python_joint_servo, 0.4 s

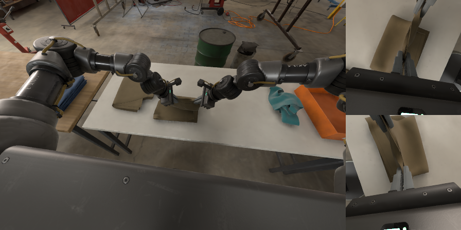R joints 94 29 -111 111 -39 -15 -103, 535 -65 157, 28 47 -84, 96 -9 27, 4. L joints 88 27 -101 113 -49 -23 -95, 528 49 158, 33 -44 -83, -94 -20 -27, 7. Torso joints 796. Base. Head 8 58. Camera 118 9 658, 53 7 -85, 14 -99 0
right.servo_j([1.643, 0.501, -1.941, 1.943, -0.683, -0.261, -1.797])
right.gripper.move(0.004)
left.servo_j([1.531, 0.476, -1.762, 1.975, -0.860, -0.402, -1.653])
left.gripper.move(0.007)
torso.move(0.796)
base.move(0.000, 0.000, 0.000)
head.move(0.138, 1.011)

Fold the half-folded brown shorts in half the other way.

right.servo_j([1.638, 0.502, -1.943, 1.949, -0.679, -0.278, -1.797])
right.gripper.move(0.002)
left.servo_j([1.527, 0.475, -1.766, 1.981, -0.859, -0.419, -1.649])
left.gripper.move(0.005)
